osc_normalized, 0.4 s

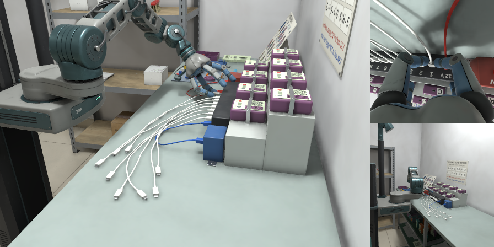R 526 351 853, 68 -20 -71, 61 69 39, 89, tips 0 -24 157, 18 0 155, 0 84 157, -87 0 158. Base. Camera 743 -795 1276, -26 86 -44, 96 28 -1

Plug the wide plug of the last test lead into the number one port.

[0.019, -0.001, -0.001, 0.000, 0.000, 0.000, 0.11, 0.000, 0.000, 0.000, 0.020, 0.000, 0.013, 0.000, -0.016, 0.001, 0.000, 0.000, 0.000, 0.000, 0.000, 0.000]
